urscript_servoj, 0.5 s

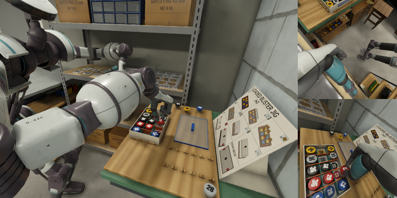R joints 106 54 -77 115 63 -64 40, 727 -140 960, -1 3 -100, 91 42 0, 4, tips 21 40 153, 24 73 155, 9 56 79. L joints 57 77 -22 130 105 -104 20, 383 348 984, -73 14 -67, -51 53 67, 119, tips 21 14 152, 30 -130 154, 6 -130 154. Torso joints 409. Base. Camera 645 -735 1352, 3 90 -44, 100 -2 4
servoj([1.8524, 0.9407, -1.3474, 2.0041, 1.0920, -1.1175, 0.6948]) # right
rq_move(246) # right
set_thumb([0.021, 0.040, 0.153]) # right
set_index([0.024, 0.073, 0.155]) # right
set_middle([0.009, 0.056, 0.079]) # right
servoj([0.9896, 1.3466, -0.3889, 2.2652, 1.8387, -1.8107, 0.3410]) # left
rq_move(0) # left
set_thumb([0.021, 0.014, 0.152]) # left
set_index([0.030, -0.130, 0.154]) # left
set_middle([0.006, -0.130, 0.154]) # left
set_torso([0.409])
set_base([0.000, 0.000, 0.0000])

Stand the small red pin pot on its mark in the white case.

servoj([1.8424, 0.9356, -1.3500, 2.0136, 1.0802, -1.1179, 0.7093]) # right
rq_move(255) # right
set_thumb([0.021, 0.044, 0.152]) # right
set_index([0.024, 0.069, 0.154]) # right
set_middle([0.009, 0.055, 0.083]) # right
set_base([0.000, 0.000, 0.0002])
